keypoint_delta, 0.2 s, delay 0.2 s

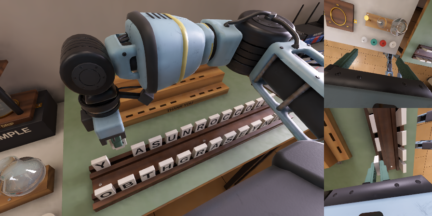R -114 323 201, -1 100 0, 40 0 -92, 11. L -462 173 20, 0 100 0, 91 0 41, 110. Base. Head -24 46. Camera 1290, 0 72 69, 100 0 0

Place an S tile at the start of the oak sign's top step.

R517452583505500490496500511 L500500500 B500500500
